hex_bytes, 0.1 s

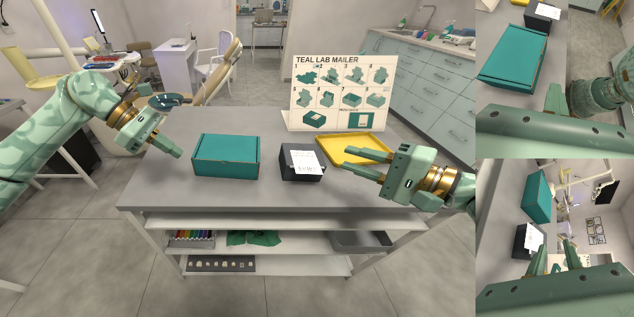R 257 273 293, -65 23 72, -16 -97 17, 33. L -155 293 336, 71 71 -6, -8 0 -100, 0. Base. Head 0 43. Camera 1293, 0 68 73, 100 0 0

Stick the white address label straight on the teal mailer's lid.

80273681C8017F1804B33800800800800800800FEE800800800800800
